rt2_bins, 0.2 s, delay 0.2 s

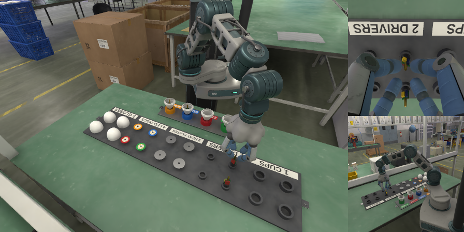R 580 -38 90, 0 0 -100, 97 23 0, 26, tips 0 -22 157, 23 0 157, 0 23 158, -22 0 157. Base. Camera 926 -265 575, -75 3 -66, 7 100 -3

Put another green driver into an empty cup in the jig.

0 128 128 125 128 128 128 217 128 130 128 126 128 128 128 126 128 130 128 128 128 128 128
